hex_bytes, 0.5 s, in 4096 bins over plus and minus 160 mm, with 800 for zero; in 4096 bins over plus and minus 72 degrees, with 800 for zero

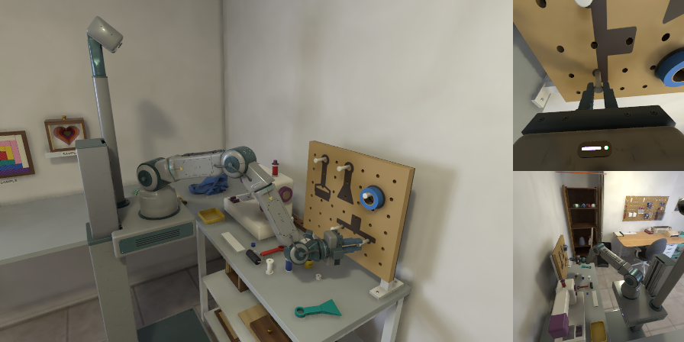R 354 542 860, 97 -1 23, 0 -100 -1, 17. Base. Camera 722, 0 31 95, 100 -1 0

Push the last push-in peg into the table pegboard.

7F78017FB800800800A89800800800
